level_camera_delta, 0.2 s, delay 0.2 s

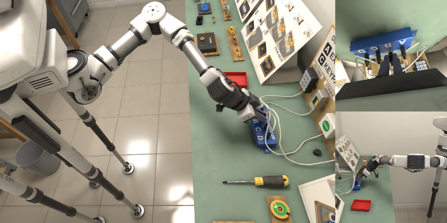R 256 672 451, 70 71 -2, 3 0 100, 11. Base. Camera 737, -11 79 60, 99 14 0

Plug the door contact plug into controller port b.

R501514500500500500489
